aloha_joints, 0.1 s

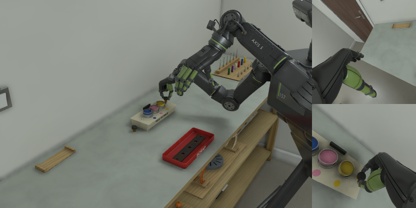R joints 10 30 40 98 8 -88 14, 377 -623 81, -1 -1 -100, 59 -81 1, 12, tips 15 27 124, 16 63 125, 6 45 62, -10 42 56, -22 42 51. L joints 114 18 -75 81 76 -99 59, 534 44 450, 0 0 -100, -100 0 0, 96, tips 15 12 123, 21 -106 124, 4 -106 125, -13 -107 122, -28 -104 102. Torso joints 450. Base. Camera 965 909 885, -29 -84 -46, -95 33 0
[1.987, 0.322, -1.304, 1.407, 1.322, -1.720, 1.037, 1.00, 0.015, 0.012, 0.123, 0.021, -0.106, 0.124, 0.004, -0.106, 0.125, -0.013, -0.107, 0.122, -0.028, -0.104, 0.102, 0.178, 0.528, 0.703, 1.705, 0.132, -1.544, 0.247, 0.12, 0.015, 0.027, 0.124, 0.016, 0.063, 0.125, 0.006, 0.045, 0.062, -0.010, 0.042, 0.056, -0.022, 0.042, 0.051, 0.450, 0.000, 0.000, 0.000]

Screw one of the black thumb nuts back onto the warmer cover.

[1.987, 0.322, -1.304, 1.407, 1.322, -1.720, 1.037, 1.00, 0.015, 0.012, 0.123, 0.021, -0.106, 0.124, 0.004, -0.106, 0.125, -0.013, -0.107, 0.122, -0.028, -0.104, 0.102, 0.172, 0.520, 0.703, 1.699, 0.129, -1.528, 0.248, 0.00, 0.016, 0.041, 0.120, 0.018, 0.049, 0.121, 0.006, 0.045, 0.063, -0.011, 0.042, 0.056, -0.021, 0.042, 0.051, 0.450, 0.000, 0.000, 0.000]
